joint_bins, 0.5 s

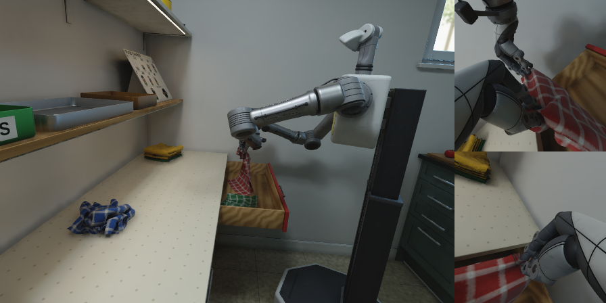R joints 26 31 -27 104 10 -82 60, 682 -273 925, 10 10 -99, 93 -36 6, 0, tips 18 45 134, 24 60 135, 7 58 135, -11 54 131. L joints 66 31 -93 99 8 -29 61, 608 -121 925, 29 -20 -94, -38 87 -31, 1, tips 17 -39 135, 25 -56 136, 7 -56 136, -11 -52 132. Torso joints 801. Base. Camera 54 1237 1313, 42 -87 -26, -89 -46 7

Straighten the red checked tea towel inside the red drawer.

151 130 131 127 142 109 126 0 128 128 128 128 128 128 128 128 128 128 128 128 153 139 126 136 155 132 125 0 128 128 128 128 128 128 128 128 128 128 128 128 128 128 128 128
